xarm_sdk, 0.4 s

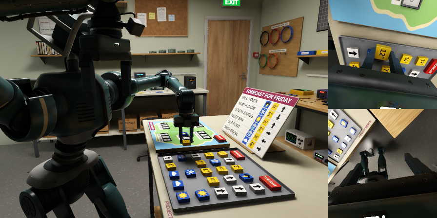R 358 -213 366, 0 0 -100, 0 -100 0, 110. L 368 295 77, 1 0 -100, 88 48 1, 35. Base. Camera 648 -583 433, -40 89 -22, 92 40 -2
right.set_servo_cartesian([358.1, -213.4, 365.6, -179.9, 0.1, 0.0])
right.set_gripper_position(850)
left.set_servo_cartesian([367.7, 295.0, 76.8, 179.7, 0.4, 118.5])
left.set_gripper_position(270)
base.move(0.0, 0.0, 0.0)

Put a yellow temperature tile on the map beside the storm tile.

right.set_servo_cartesian([358.0, -213.4, 365.7, -180.0, 0.0, 0.0])
left.set_servo_cartesian([332.5, 409.1, 75.2, 179.8, 0.1, 121.3])
left.set_gripper_position(208)
